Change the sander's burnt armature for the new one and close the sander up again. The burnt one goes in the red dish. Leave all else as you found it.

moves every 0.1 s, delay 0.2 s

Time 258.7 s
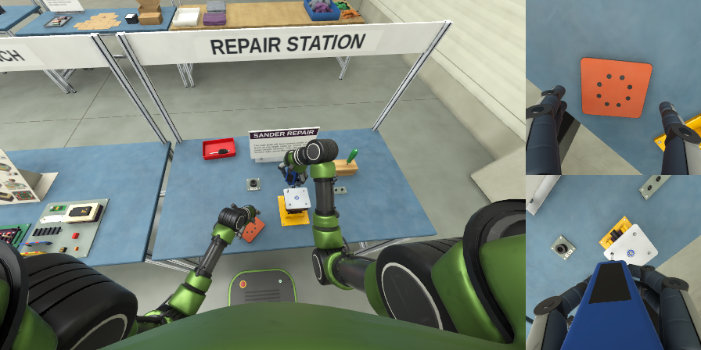C558 R529663348500600499583499445035t500473644i512525646m488525646e551651266 L482717318500600500565500576126t500575646i512426647m488426647e436652226 E496558

R501505498
hold
hold
hold
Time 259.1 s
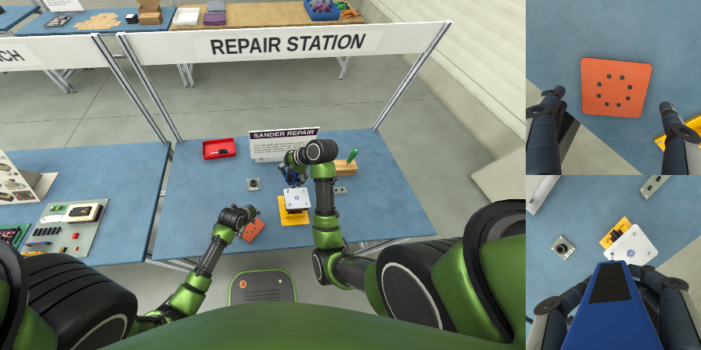C558 R529663348500600499583499445035t500473644i512525646m488525646e551651265 L482717318500600500565500576126t500575646i512426647m488426647e436652226 E496558

hold
hold
hold
hold
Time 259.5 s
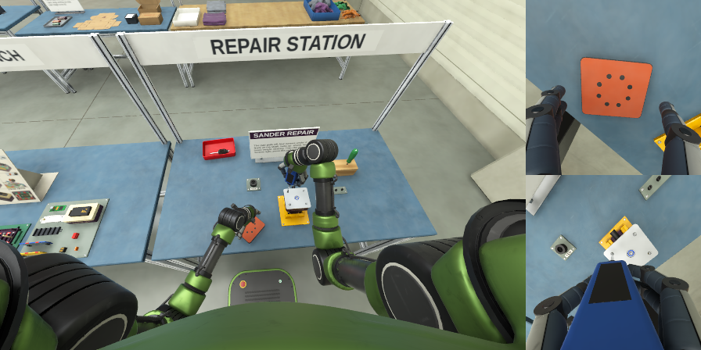C558 R529663348500600499583499445035t500473644i512525646m488525646e551651265 L482717318500600500565500576126t500575646i512426647m488426647e436652226 E496558

hold
hold
hold
hold
